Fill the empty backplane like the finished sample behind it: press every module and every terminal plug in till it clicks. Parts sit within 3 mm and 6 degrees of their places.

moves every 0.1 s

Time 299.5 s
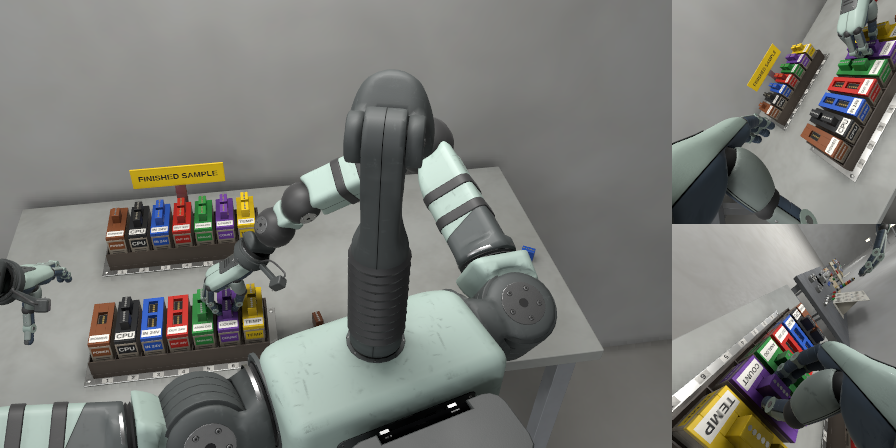C540 R451729465498600501401498486016t512524604i519553605m506553605r491537547e536644470 L386699435500600500488500401081t513527593i518395593m504394595r489394591e392656346

R502487499500501500500t500491500i501510500m500511500r500498505
R506476501500502500500t500494500i501506500m499507500r500498505
R518477505500506500500t500498500m499502500r500499505
R532484511500512500500r500499504e531489503
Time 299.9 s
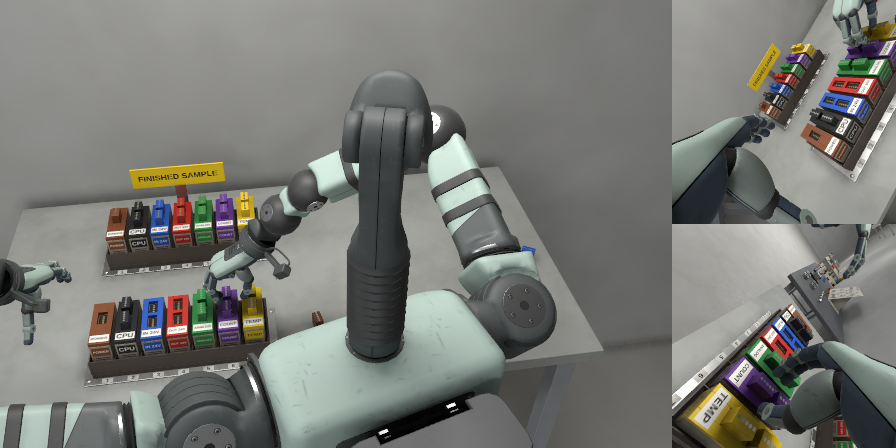C540 R455721466498600501400498492030t512518604i520561605m505561605r491534553e540639469 L386699435500600500488500401081t513527593i518395593m504394595r489394591e392656346

R546496516500517500500
R555505519500520500500
R559510520500522500500
R559511520500522500500
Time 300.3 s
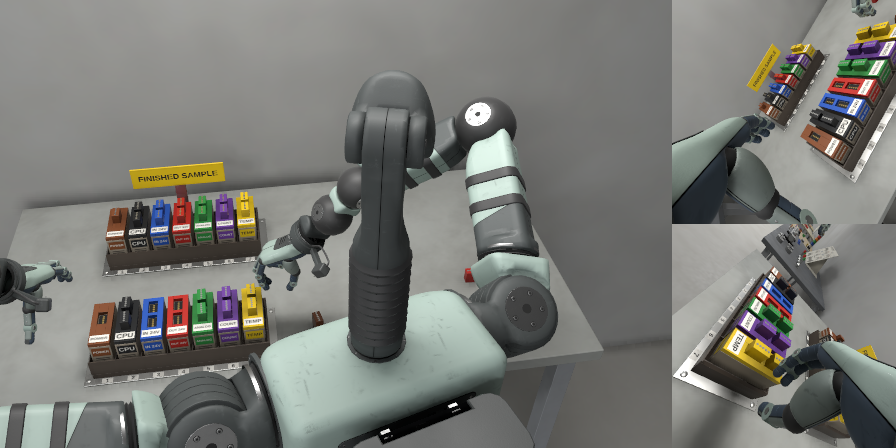C540 R477723474498600502402498521029t512518604i520561605m505560605r491534555e559637471 L387699435500600500488500401081t513527593i518395593m504394595r489394591e392656346

R558511519500522499500
R558510519500522499500e545506497
R558510520500522499500e546511496
R559510520499522500500e546511492
